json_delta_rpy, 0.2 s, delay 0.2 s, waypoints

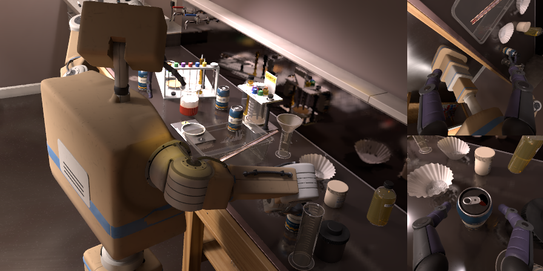R 595 -144 99, 79 18 -59, 23 -97 0, 91, tips 0 -54 146, 0 54 147. L 408 422 354, 17 -50 -85, 54 -67 50, 126, tips 0 74 146, 0 -74 147. Base. Camera -423 -883 1059, 53 68 -50, 81 -59 7

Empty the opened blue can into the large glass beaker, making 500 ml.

{"right": {"position": {"x": 0.0, "y": -0.1, "z": -11.9}, "rotation": {"roll": 0.4, "pitch": 0.3, "yaw": -0.5}, "grip": 0.73, "thumb": {"thumb_x": 0.0, "thumb_y": 0.5, "thumb_z": 0.2}, "index": {"index_x": 0.0, "index_y": 0.4, "index_z": 0.5}}, "left": {"position": {"x": -0.2, "y": 0.2, "z": 0.0}, "rotation": {"roll": 0.2, "pitch": -0.1, "yaw": 0.0}, "thumb": {"thumb_x": 0.0, "thumb_y": 0.1, "thumb_z": -0.1}, "index": {"index_x": 0.0, "index_y": 0.3, "index_z": 0.1}}, "base": {"forward": 0.4, "left": 0.7, "turn_left": 0.0}}
